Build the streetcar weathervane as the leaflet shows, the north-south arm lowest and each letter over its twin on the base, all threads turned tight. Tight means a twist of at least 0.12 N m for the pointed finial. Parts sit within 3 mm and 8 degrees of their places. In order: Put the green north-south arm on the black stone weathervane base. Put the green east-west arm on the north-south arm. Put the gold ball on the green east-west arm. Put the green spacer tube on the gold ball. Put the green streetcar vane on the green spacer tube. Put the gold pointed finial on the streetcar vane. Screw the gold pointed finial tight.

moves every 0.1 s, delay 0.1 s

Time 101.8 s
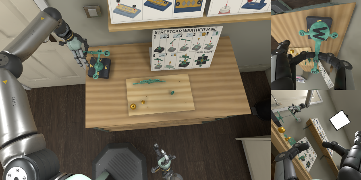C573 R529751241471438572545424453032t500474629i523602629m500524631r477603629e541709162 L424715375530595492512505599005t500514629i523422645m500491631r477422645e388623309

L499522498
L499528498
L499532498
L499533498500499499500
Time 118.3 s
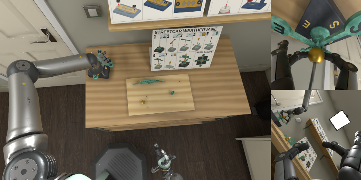C573 R529751241471438573545424453032t500474629i523602629m500524631r477603629e541709162 L431746377479580556413510452033t500528629i523418644m500476631r477422645e393639310

L500497498
L502494494t500501500
L504489489t500501500m500500499
L507481482t500506500i500499499m500496499r500498499
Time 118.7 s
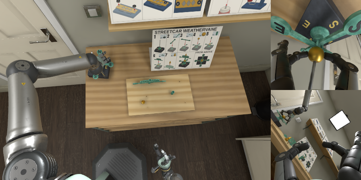C573 R529751241471438572545424453032t500474629i523602629m500524631r477603629e541709162 L431745376479580556413510452037t500529629i523418644m500474631r477422645e392639310

L511475475500501500500t500508504i500489493m500491502r500487493
L522474467501505500500t500508505i500487492m500490504r500486492
L534477464501508501500t500504503i500487491m500493504r500486492e511494505
L546489468500509501500i500488491r500489492e530499510
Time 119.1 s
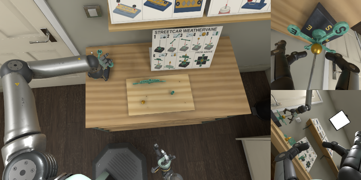C573 R529751241471438572545424453032t500474629i523602629m500524631r477603629e541709162 L435737368480580556412511453047t500534631i523414641m500469632r477416642e389636309

L554500473500508501500i500491493r500490492e542505514
L558508476501507501500r500492493e552511513
L559511479501507501500t500500501i500497497r500494495e556512510
L558513479501508501500i500499499e556514505
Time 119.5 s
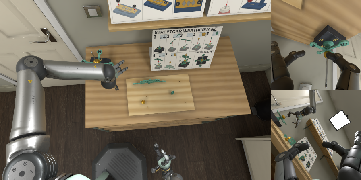C573 R529751241471438572545424453032t500474629i523602629m500524631r477603629e541709163 L456734355487579560407511465055t500537633i523399631m500464635r477402633e405637314

L558513479501508500500i500499499e553515501
L558513480502509500500e551516497
L558514480502510500500e550514494
L558514480501512500500e545512492
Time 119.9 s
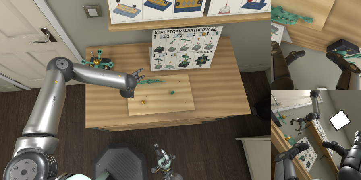C573 R529751241471438573545424453032t500474629i523602629m500524631r477603629e541709162 L486741346495578563403511479055t500537634i523399631m500464635r477397629e428644315

L558512480501513500500e541509491
L556510479501516500500i500498498e536506490
L558508478501519500500e533503490
L557504479500521500500e530498490
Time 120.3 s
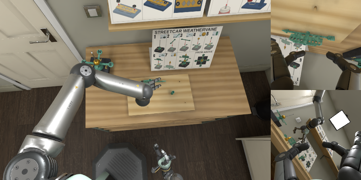C573 R530751241471438572545424453032t500474629i523602629m500524631r477603629e541709162 L511747337507577563400510499055t500537634i523399631m500464635r477398629e447648311

L557502479499523500500t500500499e527494491
L557501480499526501500e525492491
L555502481498528502500e523493491
L549507486498527501500e522495490
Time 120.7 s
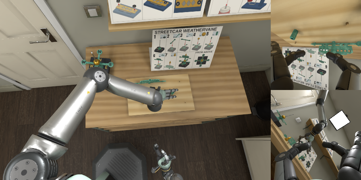C573 R530751240471438572545424453032t500474629i523602629m500524631r477603629e541709162 L537749328526578557405508532055t500537633i523399631m500464635r477398629e459646306

L538512493499523501500e518500490
L524512499500516500500e511506492
L511512502500509500500
L503508503499504500500
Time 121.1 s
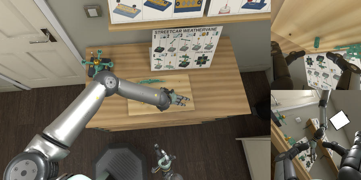C573 R530751240471438572545424453032t500474629i523602629m500524631r477603629e541709162 L555754324540580545420506560055t500537633i523399631m500464635r477398629e467646302

hold
L498499500500501499500
L498499499
hold
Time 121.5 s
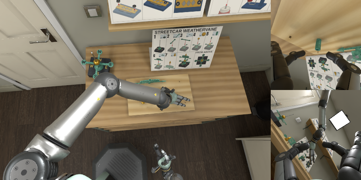C573 R530751241471438572545424453032t500474629i523602629m500524631r477603629e541709162 L557756324542580543423507564055t500537633i523399631m500464635r477398629e468647301

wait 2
L498499500
hold
L498499500
hold
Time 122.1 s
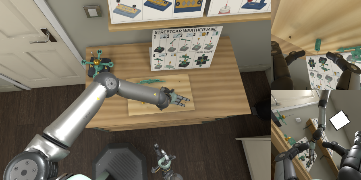C573 R530751241471438572545424453032t500474629i523602629m500524631r477603629e541709162 L556756324543580543423507564055t500537633i523399631m500464635r477398629e467647302

hold
hold
L501503502t500497496i500498498m500504496
L502508504t500493496m500507496
L504514505t500490496m500505496
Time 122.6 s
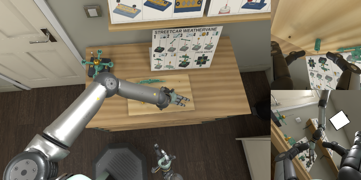C573 R530751241471438572545424453032t500474629i523602629m500524631r477603629e541709162 L556757325543580543423507564054t500536633i523399631m500465634r477398629e467648301

L505516506t500497498m500504498e504522490
L504516506m500504499e503522490
L502513505m500505500
L502508503t500498501
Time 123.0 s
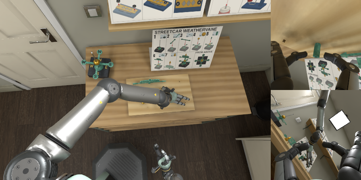C573 R530751241471438572545424453032t500474629i523602629m500524631r477603629e541709162 L558764328542580543423507563041t500530628i523400631m500471630r477398629e469655298

L501504501t500496500m500501499
L499502500t500492499i500499499m500505498r500502502
Lt500497500i500497498m500501500r500500499
L499499500t500498499i500498498m500505499r500501501
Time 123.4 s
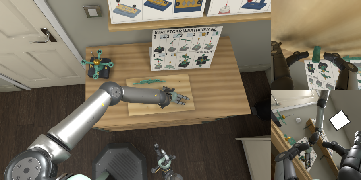C573 R530751240471438572545424453032t500474629i523602629m500524631r477603629e541709162 L559767329542580543423507564035t500528628i523400632m500475630r477398629e470658296

Lt500501501i500497497m500498502r500499499
Lm500500501r500498498
Lt500497501m500503501
Lt500495500m500505500
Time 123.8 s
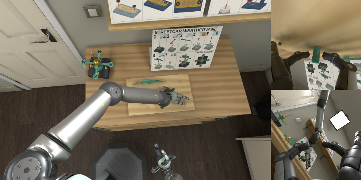C573 R530751241471438572545424453032t500474629i523602629m500524631r477603629e541709162 L559767329542580543423507564032t500526629i523398629m500476631r477399631e470658296

Lm500505500
Lt500495500m500505500
Lm500505500
Lt500497500m500505500
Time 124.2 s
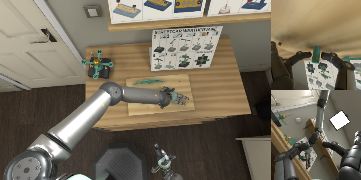C573 R530751241471438572545424453032t500474629i523602629m500524631r477603629e541709162 L559767329542580543423507564022t500522629i523397629m500482631r477400632e470658296

Lt500497499m500505500
Lt500496499m500505500
Lt500496500m500505500
Lt500500499m500502499
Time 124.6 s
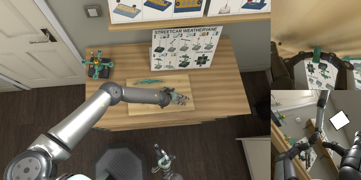C573 R530751241471438572545424453032t500474629i523602629m500524631r477603629e541709162 L559767329542580543423507564015t500519629i523397629m500487631r477400632e470658296

Lt500498498i500504503m500505496r500499499
Lt500495496i500506505m500509494r500503502
Li500506505m500510494r500506505
Lt500493497i500506505m500511495r500507505
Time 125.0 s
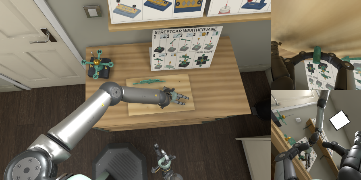C573 R530751241471438572545424453032t500474629i523602629m500524631r477603629e541709162 L559767329542580543423507564011t500518628i523401632m500489629r477403634e470658296

L498496499t500493497i500506505r500505503
L498492499i500507505r500504502
L498487499t500492497i500507504m500511495r500506504
L499483499i500507504m500512494r500507504
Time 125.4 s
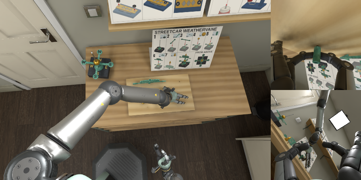C573 R530751241471438572545424453032t500474629i523602629m500524631r477603629e541709162 L559765329542580543423507564010t500517628i523408638m500490630r477410639e470657296

L500479500t500492496i500507504r500507504
L499478500t500492496i500507504m500513493r500504502
L499481500i500507504r500504502
L499487499i500507503r500504502
